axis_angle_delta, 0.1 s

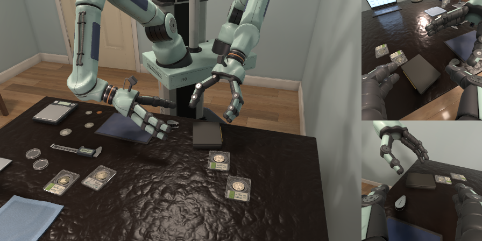R 556 -440 73, 54 76 -37, 83 -55 8, 152, tips 0 -91 177, 15 91 178, -15 91 178. L 601 -302 88, 32 -69 -64, -92 -38 -5, 116, tips 0 70 177, 15 -69 178, -15 -69 178. Camera 1291 -774 590, -74 39 -55, 47 88 -1

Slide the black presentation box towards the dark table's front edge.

right position: 0.1 0.2 -0.5; rotation: 0.07 -0.39 0.92 3.1; thumb: 0.0 0.0 0.0; index: 0.0 -0.1 0.0; middle: 0.0 0.0 0.0
left position: -0.1 -0.2 -0.8; rotation: 0.37 0.02 0.93 3.4; thumb: 0.0 0.0 0.0; index: 0.0 0.0 0.0; middle: 0.0 0.0 0.0
